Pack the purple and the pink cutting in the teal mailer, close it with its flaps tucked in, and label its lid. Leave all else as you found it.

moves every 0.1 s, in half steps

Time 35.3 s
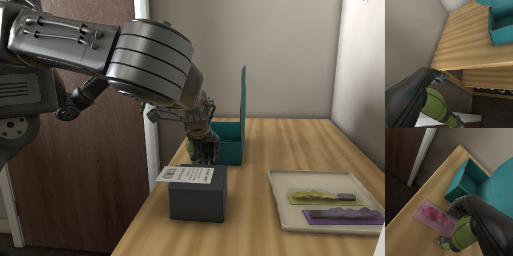C516 R501580437500600500518500598053t515513624i521581625m504581625r487583622l473582609e488504343 L461562540499600500410499456096t515512623i521394624m504394625r487393622l472396602e375554533

Rt500504500i500495500m500495500r500495500l500496500
Rt500504500i500495500m500495500r500495500l500496500
Rt500504500i500495500m500495500r500495500l500496500
Rt500499500i500498500m500498500r500495500l500496500
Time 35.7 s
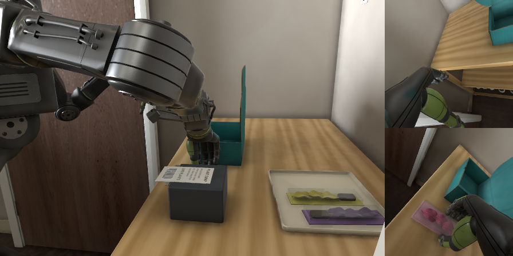C516 R501580437500600500518500598045t515516624i521576625m504576625r487577622l472577609e488504343 L461562540499600500410499456096t515512623i521394624m504394625r487393622l472396602e375554533

Rt500504500m500500499r500494500l500496500
Rt501509499i500497499m500500499
Rt501512498i500496499m500498499r500498499
Rt500512498i500495499m500497500r500498499l500498500
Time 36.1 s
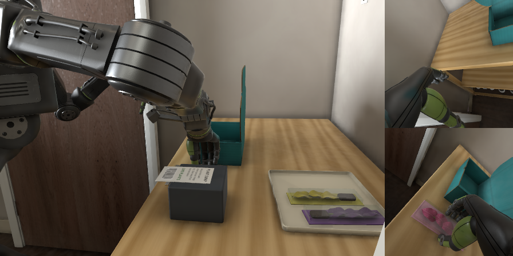C516 R501580437500600500518500598043t516517624i521575625m504575625r487573622l472573609e488504343 L461562540499600500410499456096t515512623i521394624m504394625r487393622l472396602e375554533

hold
Rt499510499i500494499
hold
hold
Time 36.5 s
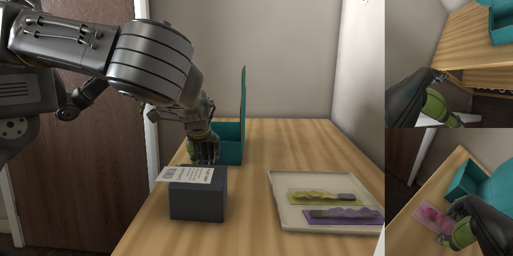C516 R501580437500600500518500598043t516517624i521575625m504575625r487573622l472571609e488504343 L461562540499600500410499456096t515512623i521394624m504394625r487393622l472396602e375554533

hold
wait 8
R498472500e500482494
R498446498e499470490
R498426496
